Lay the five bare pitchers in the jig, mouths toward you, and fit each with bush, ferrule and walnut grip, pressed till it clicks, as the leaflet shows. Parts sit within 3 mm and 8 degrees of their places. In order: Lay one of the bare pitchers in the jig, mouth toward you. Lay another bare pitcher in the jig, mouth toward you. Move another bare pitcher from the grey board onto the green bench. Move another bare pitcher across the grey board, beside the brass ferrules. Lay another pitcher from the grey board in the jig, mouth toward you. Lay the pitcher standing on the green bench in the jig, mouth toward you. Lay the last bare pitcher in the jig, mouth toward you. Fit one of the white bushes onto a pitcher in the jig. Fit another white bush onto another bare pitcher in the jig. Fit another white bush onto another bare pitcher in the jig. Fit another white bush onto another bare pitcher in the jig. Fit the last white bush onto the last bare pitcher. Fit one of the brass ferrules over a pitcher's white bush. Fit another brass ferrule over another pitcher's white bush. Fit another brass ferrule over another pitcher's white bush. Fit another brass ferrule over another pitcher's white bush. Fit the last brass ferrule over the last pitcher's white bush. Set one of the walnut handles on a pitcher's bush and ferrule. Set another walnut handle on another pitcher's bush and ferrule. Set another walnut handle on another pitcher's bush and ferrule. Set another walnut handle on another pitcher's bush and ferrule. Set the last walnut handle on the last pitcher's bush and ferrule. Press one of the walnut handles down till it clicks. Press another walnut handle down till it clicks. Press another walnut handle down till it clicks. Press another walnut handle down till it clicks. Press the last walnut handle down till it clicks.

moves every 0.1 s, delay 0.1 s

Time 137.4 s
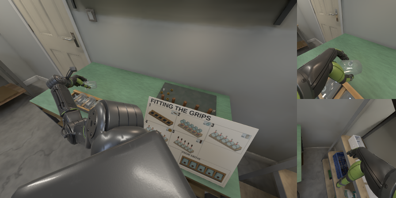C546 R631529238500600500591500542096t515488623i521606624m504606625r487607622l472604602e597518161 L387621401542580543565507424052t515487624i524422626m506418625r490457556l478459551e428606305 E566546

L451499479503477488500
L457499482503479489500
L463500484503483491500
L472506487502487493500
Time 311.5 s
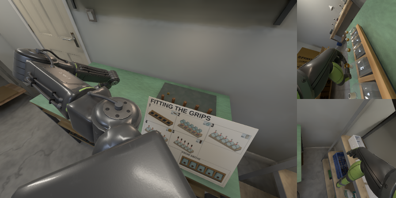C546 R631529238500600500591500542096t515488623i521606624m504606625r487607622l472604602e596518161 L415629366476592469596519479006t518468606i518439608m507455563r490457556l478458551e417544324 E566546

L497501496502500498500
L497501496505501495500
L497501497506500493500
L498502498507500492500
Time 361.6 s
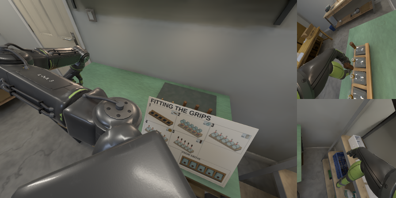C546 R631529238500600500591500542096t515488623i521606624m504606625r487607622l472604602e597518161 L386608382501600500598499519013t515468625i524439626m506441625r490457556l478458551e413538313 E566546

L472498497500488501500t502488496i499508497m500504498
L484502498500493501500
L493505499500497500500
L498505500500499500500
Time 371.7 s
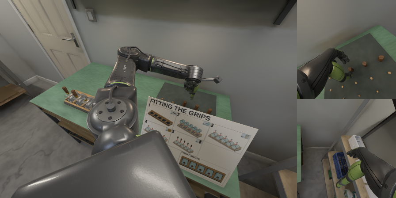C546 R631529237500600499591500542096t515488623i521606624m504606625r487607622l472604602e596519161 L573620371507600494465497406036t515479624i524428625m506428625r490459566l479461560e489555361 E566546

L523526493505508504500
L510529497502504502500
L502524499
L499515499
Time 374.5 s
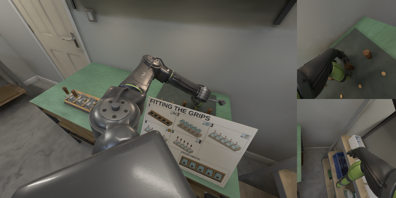C546 R631530238500600500591500542096t515488623i521606624m504606625r487607622l472604602e595518161 L582645370500600500455500410036t515479624i524428625m506428625r490459566l479461560e501564359 E566546

L499499499
Lt500495500i500505500m500505500
Lt500496500i500505500m500505500
Lt500496500i500505500m500505500
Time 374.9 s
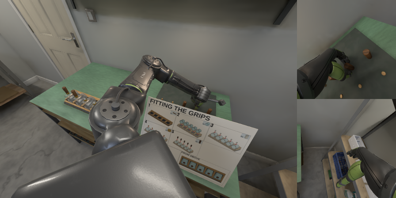C546 R631529237500600500591500542096t515488623i521606624m504606625r487607622l472604602e595518161 L581645370500600500455500410024t515473624i524434625m506434625r490459566l479461560e501564359 E566546

Lt500496500i500505500m500505500
Lt500496500i500505500m500505500
Lt500495500i500503500m500505500
Lt500501500i499500500m500505500
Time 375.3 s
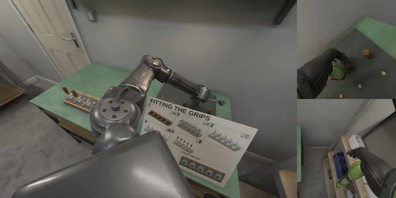C546 R631529237500600500591500542096t515488623i521606624m504606625r487607622l472604602e595518161 L581645370500600500455500410016t515470625i524438626m506440625r490459566l479461560e501564359 E566546

Lm500505500
Lt501494499i499504499m500502499
Lt501485496i499507498m500503498r500500498l500500498
Lt502482495i499508497m500503497r500500497
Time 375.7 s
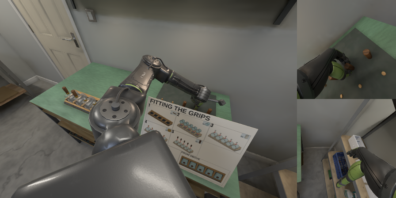C546 R631529237500600500591500542096t515488623i521606624m504606625r487607622l472604602e595518161 L581645370500600500455500410014t515469625i524439626m506443625r490459565l479461559e501564359 E566546

Lt501485495i499509497m499504497l501500497
Lt502486496m499505498r500500497
Lt502486496i499510497r500500497l501500497
Lm500505498
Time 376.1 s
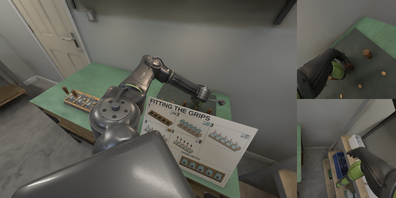C546 R631529237500600500591500542096t515488623i521606624m504606625r487607622l472604602e595518161 L581645370500600500455500410012t514467624i524438626m506443625r490459562l480461556e501564359 E566546

L499497499t503486496i498511497r500500497l500500498
L499489499l500500498
L500480499m500503499r499500497l500500498
L500473499l500499498
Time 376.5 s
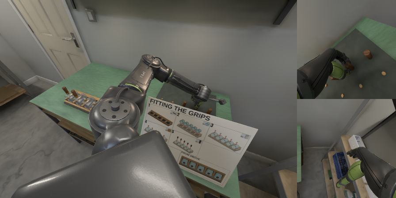C546 R631529237500600500591500542096t515488623i521606624m504606625r487607622l472604602e595518161 L581641370500600500456500410011t514467624i525438626m506444624r490460559l479461553e500563359 E566546

L498468499
L494458500499498499500r500499499l500499499
Re500500501 L487453502498496497500e481482504
L469465506496490493500t503485495i497512495m500504498r500499499l500499499
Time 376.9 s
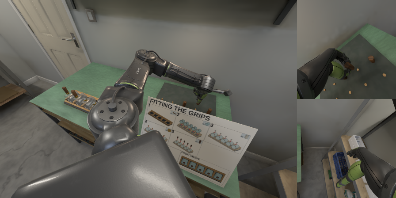C546 R631529237500600500591501542096t515488623i521606624m504606625r487607622l472604602e595518161 L579624371502600499458500409011t514467624i525438626m506444625r490459557l478459552e493556361 E566546

L451482510494483489500r500499499
L442492512492480487500l500499499
L439495512491479487500i497513496r500498499
L439496510491479489500m500503499
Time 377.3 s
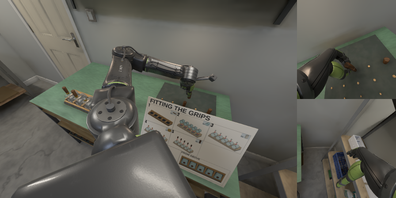C546 R631529237500600500591500542096t515488623i521606624m504606625r487607622l472604602e596518160 L556618375522597492485495401011t514467624i524438626m506444624r490458556l478458551e467556360 E566546

L439496509491480490500
L440496508490480491500
L440496507489481493500e446499471
L440496506488481494500e450502468
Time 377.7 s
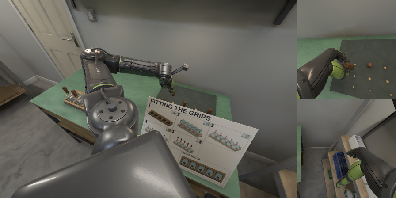C546 R631529237500600500591500542096t515488623i521606624m504606625r487607622l472604602e596518161 L530616379539591487514480403011t514467624i524438626m506444625r490457556l478458551e441554349 E566546

L439496504488481495500e456503464
L439496503488481497500e462502465
L440496502488481499500
L440496502489482500500
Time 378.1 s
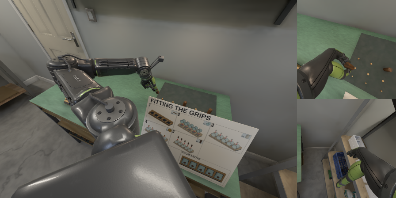C546 R631529238500600500591500542096t515488623i521606624m504606625r487607622l472604602e596518161 L504615381548586484540462417011t514467624i524438626m506444625r490457556l478458551e423555333 E566546

L440496501489482501500
L440496499489481502500e480498471
L441495498490481504500e484499474
L441495498490481505500
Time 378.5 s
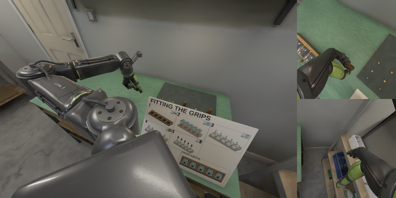C546 R631529238500600500591500542096t515488623i521606624m504606625r487607622l472604602e596518161 L478613381550585485563452439011t514467624i524438626m506444625r490457556l478458551e414554320 E566546

L442496497490481507500
L442496496491481508500
L442494496493481509500e494489485
L443495495494480511500e496489488
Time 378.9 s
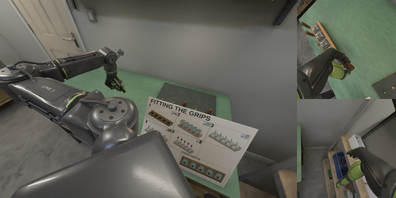C546 R631530238500600500591500542096t515488623i521606624m504606625r487607622l472604602e596518161 L452612380545588488582454467011t514467624i524438626m506444625r490457556l478458551e410549312 E566546

L443495494494480512500e498488492
L443495494495480514500e499487494
L444495494497480515500t504485495i497514495m500502499
L446495493499480516500
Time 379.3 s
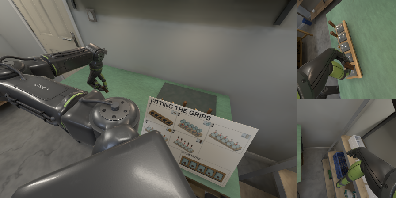C546 R631529238500600500591500542096t515488623i521606624m504606625r487607622l472604602e596518161 L426610378530595493595470497011t515467624i524438626m506444625r490457556l478458551e410543309 E566546

L449495493500481516500
L455496493500484515500
L462497495501486513500
L469497496501488511500
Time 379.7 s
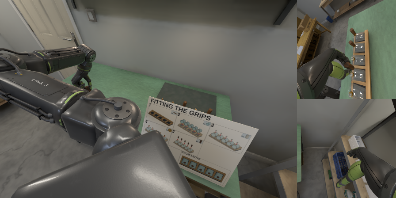C546 R631529238500600500591500542096t515488623i521606624m504606625r487607622l472604602e596518161 L404608375509600499597491522011t515467624i523438626m506444624r490457556l478458551e411539309 E566546

L476498496501491509500
L486503497500495506500
L495507499500498502500
L499506499500499501500
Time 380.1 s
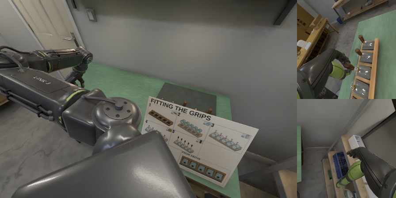C546 R631529238500600500591500542096t515488623i521606624m504606625r487607622l472604602e596518161 L397610374501600500595499531011t515467624i523438626m506444624r490457556l478458551e411539310 E566546

L500502499t502485496i498515495
hold
hold
hold
